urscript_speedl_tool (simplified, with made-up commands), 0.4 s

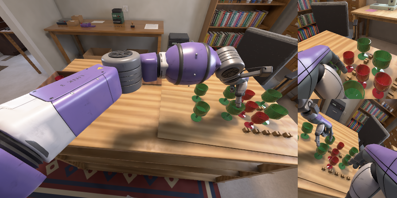R 404 168 39, 0 100 0, 34 0 94, 96, tips 15 -12 123, 21 106 124, 4 106 125, -13 107 122. L 371 324 295, 38 87 -32, -64 0 -77, 44, tips 15 -7 124, 15 -87 126, 7 -44 74, -10 -40 66. Base. Head 20 48. Camera 458, 0 74 67, 100 0 0

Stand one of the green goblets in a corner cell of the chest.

right: speedl(in_tool([0.000, 0.000, 0.000, 0.00, 0.00, 0.00]), a=5)
right: rq_move(0)
right: set_thumb([0.000, 0.000, 0.000])
right: set_index([0.000, 0.000, 0.000])
right: set_middle([0.000, 0.000, 0.000])
right: set_ring([0.000, 0.000, 0.000])
left: speedl(in_tool([-0.003, -0.002, 0.010, 0.00, 0.00, 0.00]), a=5)
left: rq_move(139)
left: set_thumb([0.000, 0.000, 0.000])
left: set_index([0.000, 0.000, 0.000])
left: set_middle([0.000, 0.000, 0.000])
left: set_ring([0.000, 0.000, 0.000])
set_base([0.000, 0.000, 0.000])
set_head([0.00, 0.00])
